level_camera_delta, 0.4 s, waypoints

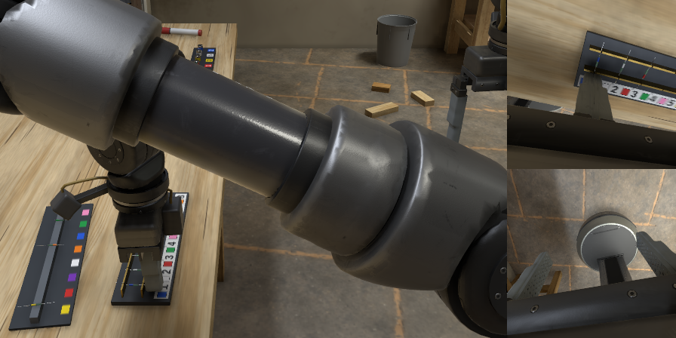R 339 393 759, 0 100 0, 99 0 12, 110. L -126 511 584, 4 100 0, -4 1 100, 0. Camera 1397, 0 51 86, 100 0 0

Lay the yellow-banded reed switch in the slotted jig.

R500500500 L500500500500500500514
